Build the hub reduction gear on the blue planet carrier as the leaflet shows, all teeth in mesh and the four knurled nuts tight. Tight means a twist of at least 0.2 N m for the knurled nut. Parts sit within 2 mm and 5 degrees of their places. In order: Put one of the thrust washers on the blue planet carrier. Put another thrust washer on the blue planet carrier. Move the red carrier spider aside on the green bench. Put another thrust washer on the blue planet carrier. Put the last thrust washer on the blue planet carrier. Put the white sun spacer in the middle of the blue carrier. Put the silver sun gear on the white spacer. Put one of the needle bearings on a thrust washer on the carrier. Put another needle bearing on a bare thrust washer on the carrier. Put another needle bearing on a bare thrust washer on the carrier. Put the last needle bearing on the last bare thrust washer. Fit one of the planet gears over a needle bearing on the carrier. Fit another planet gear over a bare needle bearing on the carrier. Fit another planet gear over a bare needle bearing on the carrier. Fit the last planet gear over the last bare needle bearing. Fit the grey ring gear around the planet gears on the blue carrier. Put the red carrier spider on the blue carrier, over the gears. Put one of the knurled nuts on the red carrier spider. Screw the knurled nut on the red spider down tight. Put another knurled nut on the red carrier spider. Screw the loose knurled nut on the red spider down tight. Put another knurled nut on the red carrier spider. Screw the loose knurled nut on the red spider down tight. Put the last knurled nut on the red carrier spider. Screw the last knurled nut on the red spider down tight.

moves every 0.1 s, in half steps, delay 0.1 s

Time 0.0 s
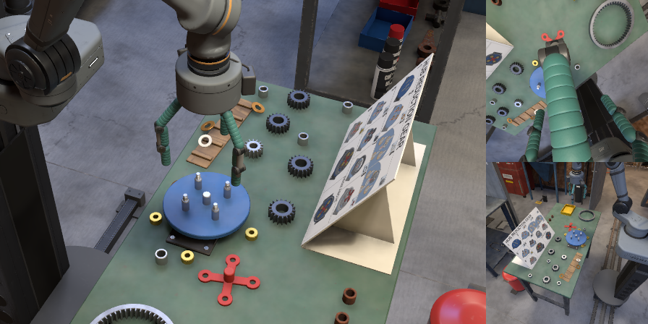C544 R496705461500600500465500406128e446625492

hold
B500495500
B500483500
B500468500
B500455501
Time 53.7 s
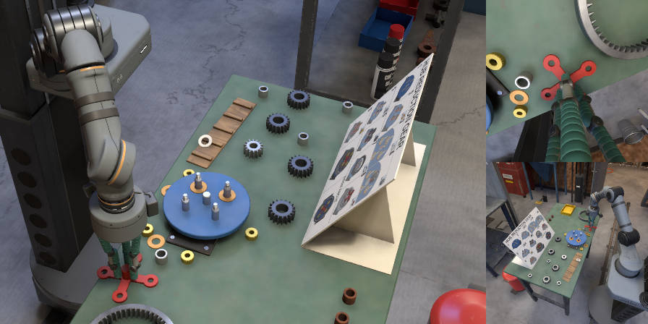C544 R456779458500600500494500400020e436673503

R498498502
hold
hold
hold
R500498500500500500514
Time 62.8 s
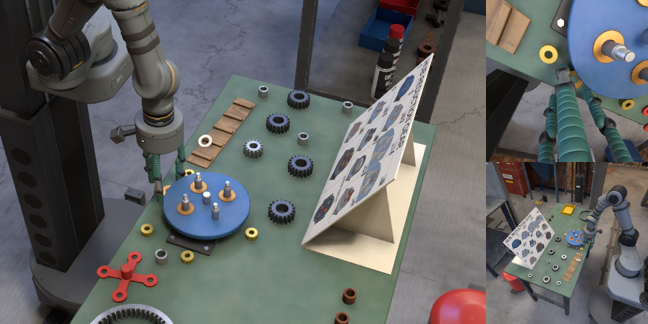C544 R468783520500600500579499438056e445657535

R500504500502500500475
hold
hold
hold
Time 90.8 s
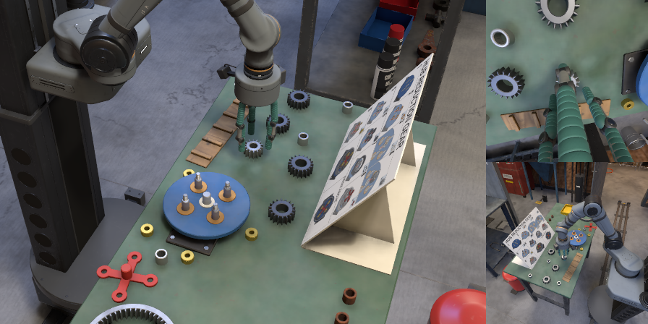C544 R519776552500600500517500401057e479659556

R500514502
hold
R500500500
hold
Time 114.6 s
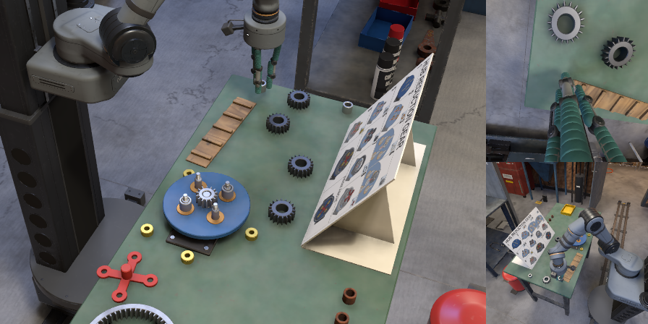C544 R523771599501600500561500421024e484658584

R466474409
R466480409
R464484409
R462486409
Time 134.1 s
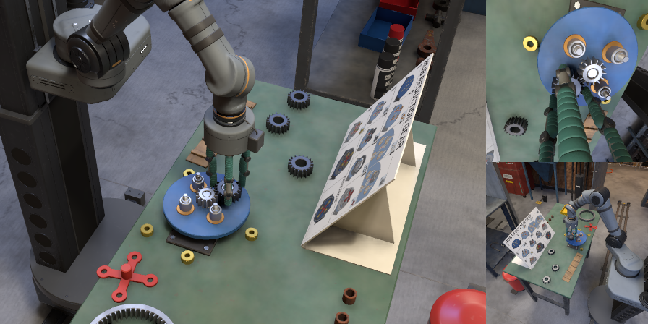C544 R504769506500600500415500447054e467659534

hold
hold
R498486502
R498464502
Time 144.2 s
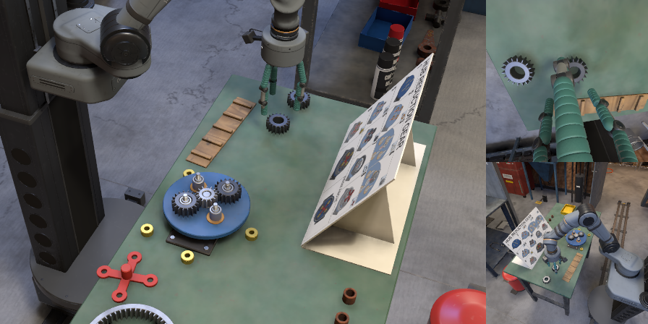C544 R534770580500600500524500403080e487659574

hold
hold
R500512502500506500500
R500524502500514502500
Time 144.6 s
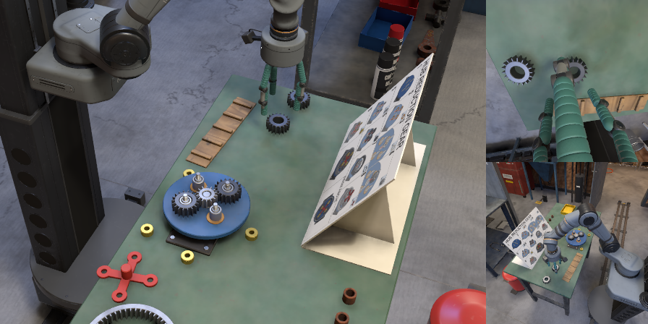C544 R534770580501600500524500403080e487659573

R500536504500516502500
R500540502500516500500
R500534502
R500522500
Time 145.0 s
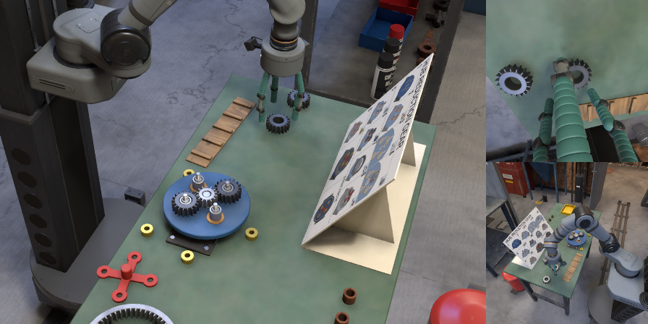C544 R534778581499600500513500401080e491662574

hold
R500502500
R500500500
R500500500500500500479
hold
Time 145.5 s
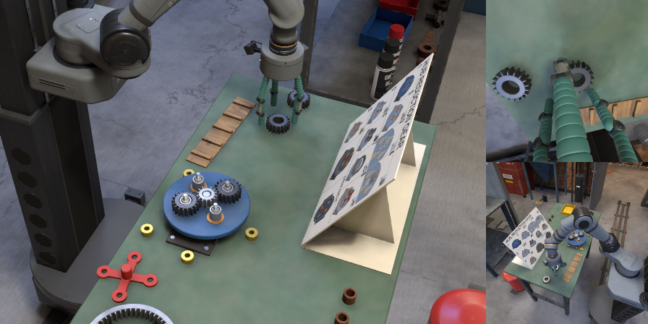C544 R534780581500600500513500401080e493664575

hold
hold
hold
hold
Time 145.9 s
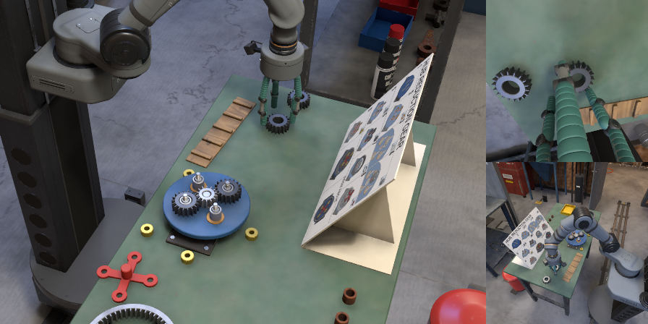C544 R534780581500600500513500401067e493664575

hold
hold
hold
hold
hold
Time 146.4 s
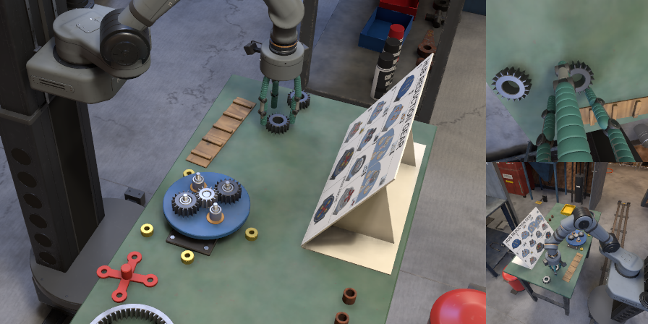C544 R534780581500600500513500401066e493664575

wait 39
R500496500
R500476500
R498452496
R480442476500494500500
R461448451500488500500
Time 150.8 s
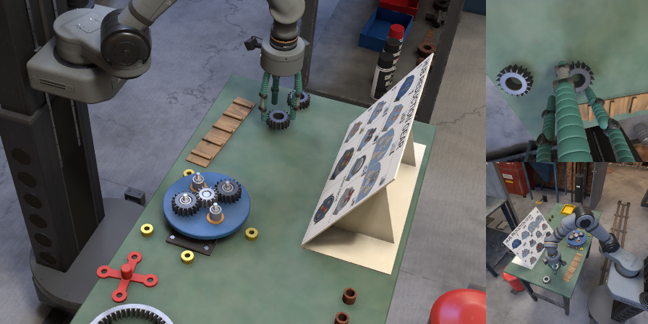C544 R533775581500600500513500401066e490661574

R445462429500486500500
R440474419500486500500
R440482417498484502500
R438482417498484502500
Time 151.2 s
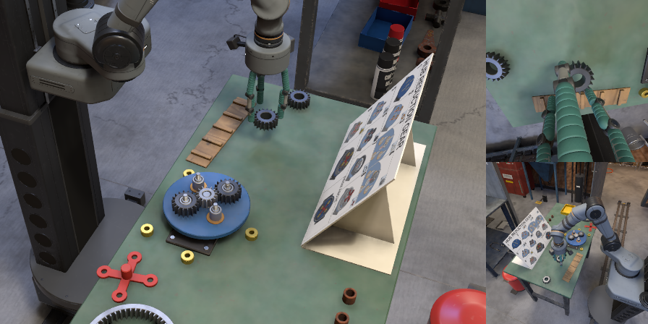C544 R523766567501600501522501403066e477655565

R434482415498486502500
R432480415500486502500
R432480415500484502500
R436480417498484500500
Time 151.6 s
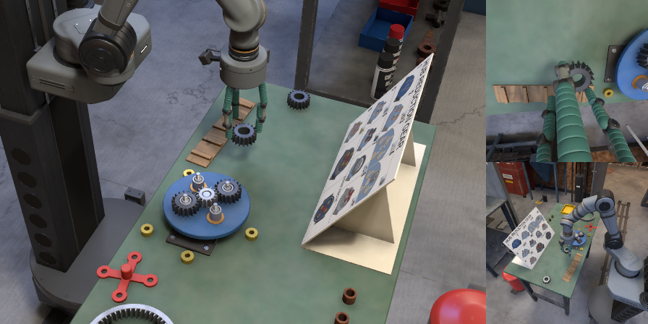C544 R509762549500600500534500406066e464651556

R436482417498486500500
R436482415498484502500
R436484413500484502500
R440488417500486500500
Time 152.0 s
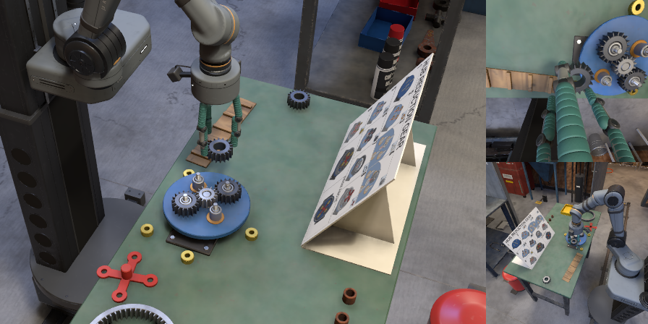C544 R495758530500600500545500411066e451650548

R455510441498488500500
R475530470498490500500
R492524490498494502500
hold
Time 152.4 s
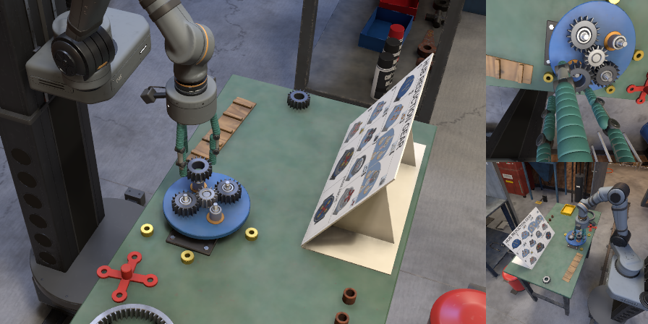C544 R485761517501600501553501415066e446650542

hold
hold
hold
hold
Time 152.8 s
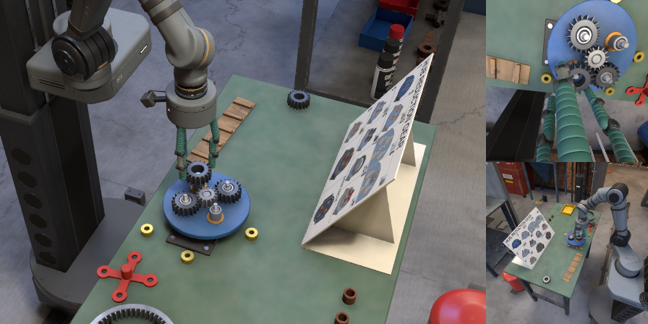C544 R485761517500600500554500416066e447651542

hold
hold
R502508500
R502518498
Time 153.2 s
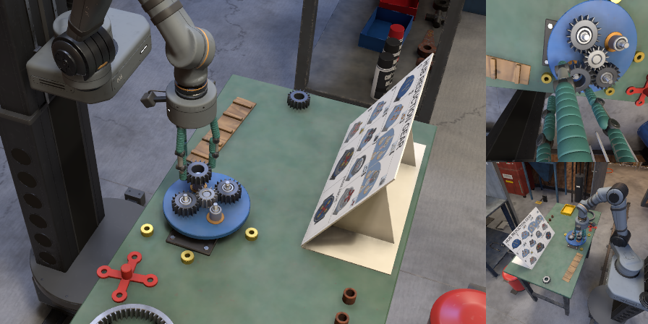C544 R485762517500600500554500416066e447651542

R502524498
R500524500
R500520500
R502516500
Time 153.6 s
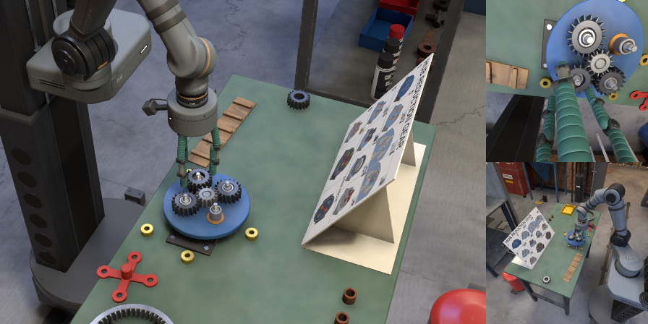C544 R486768517500600500554500416066e450652539

R502510500
hold
hold
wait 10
R502500498500500500514
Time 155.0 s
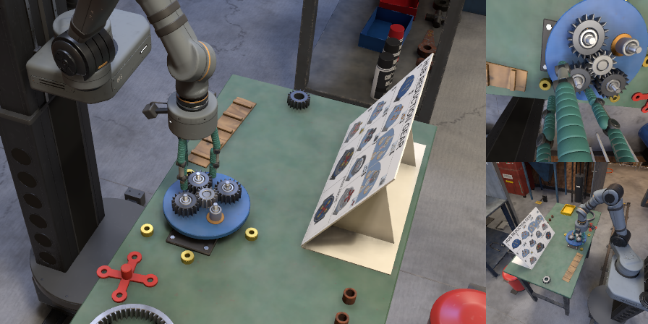C544 R486769517500600500554500416066e451653539

R502500498500500500506
hold
hold
R498496502
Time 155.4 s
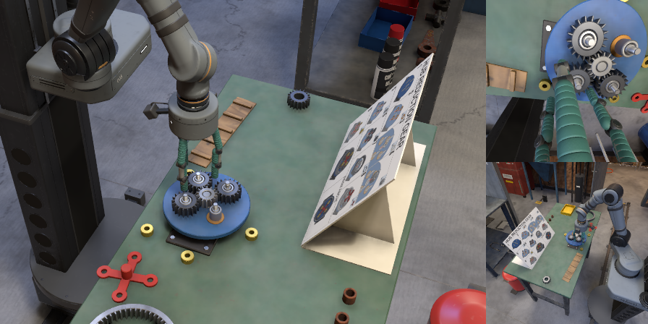C544 R486769516500600500554500416072e451653539

R498478502
R502456502
R512434510500506500500
R523426526500516500507
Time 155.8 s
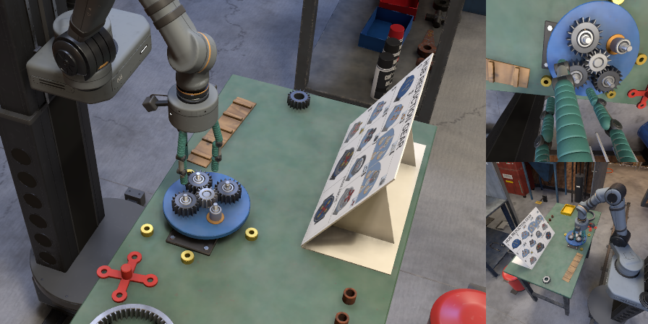C544 R486762517500600500553500416072e449651541

R543450551500522500500
R561482573500528502500
R570510583500530502500e550506525
R574522583500530500500
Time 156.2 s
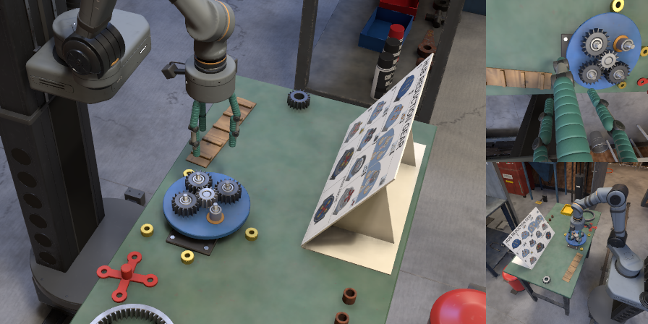C544 R497753529500600499537500407079e449649549

R568520581502530500500
R566516583502530498500
R566518581500530498500
R564520579500530498500
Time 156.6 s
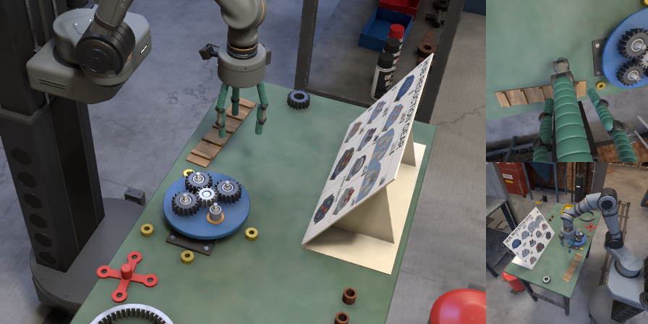C544 R511758547500600500515500401079e462651555

R564520579502530498500
R566520581502530498500
R566520581500530498500
R566518581500530498500
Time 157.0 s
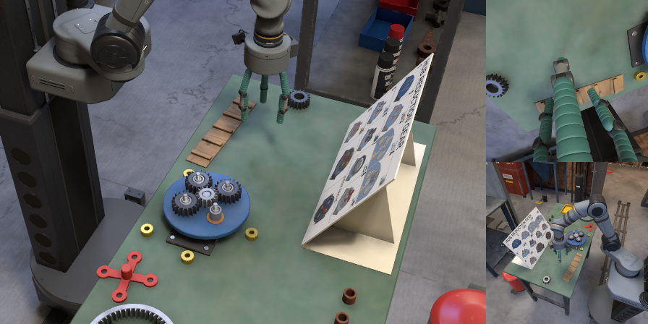C544 R527763567499600500489500401079e479655566

R568516581500528498500
R570516579500528498500
R570520579500530498500
R569522577502530498500
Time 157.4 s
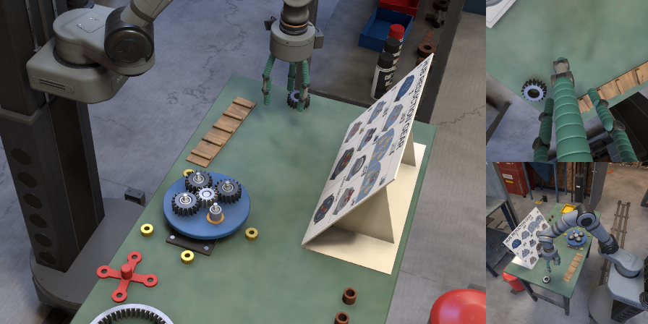C544 R542767584499600499467499405079e493661578

R557518565502524498500
R543514551500518498500
R523508528500510498500
R508502510500504498500
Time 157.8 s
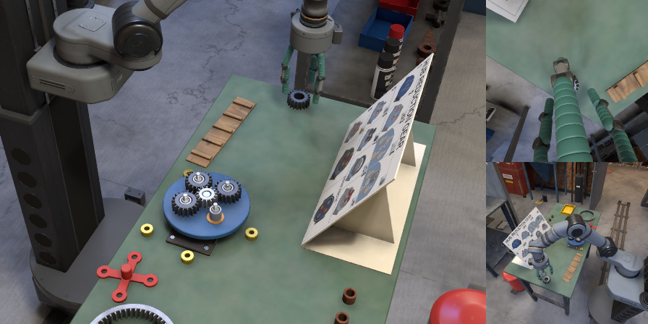C544 R551770595499600500455499411079e501666585

hold
hold
R498510496500502498500
R498522494500504498500
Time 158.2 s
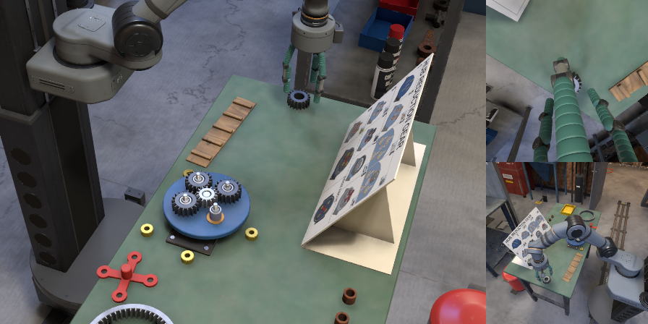C544 R552771595500600500453500412079e502667586

R498534494502504500500
R498538498502504500500
R498532500
R498522502
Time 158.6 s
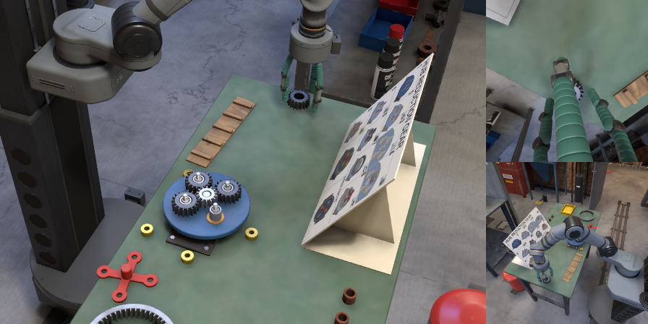C544 R551777595500600500451500413079e503669585

R500512500
hold
hold
R498500500500500500480
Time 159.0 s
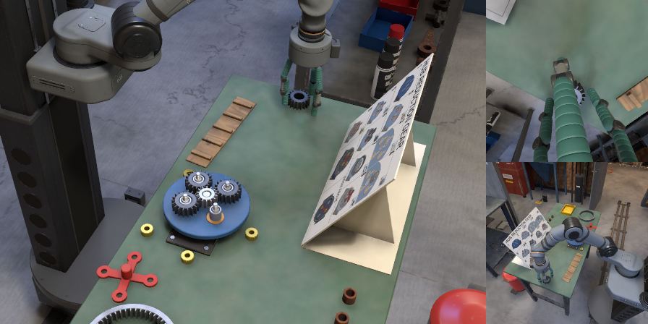C544 R551780595500600500451501413079e504670585

R498500500
hold
hold
hold
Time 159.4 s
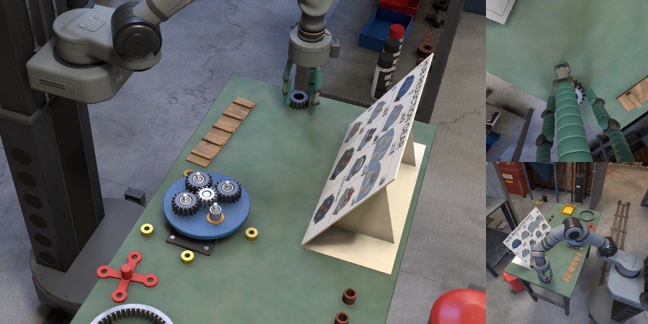C544 R551780595500600500451501413067e504670585

hold
R500500500500500500492
hold
R500496498
R500476498
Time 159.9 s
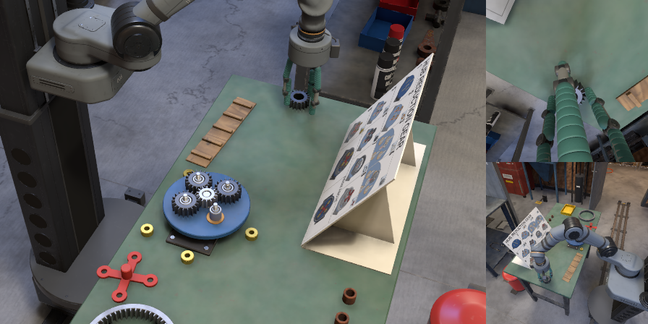C544 R551780595500600501451501413066e504670585

R498456492
R483452466
R467460435
R460470417
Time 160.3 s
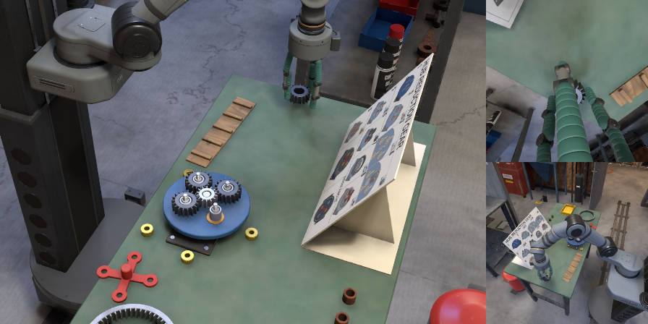C544 R550773592501600500451500413066e500666583

R460478411500500502500
R460482413
R460482415
R458482413
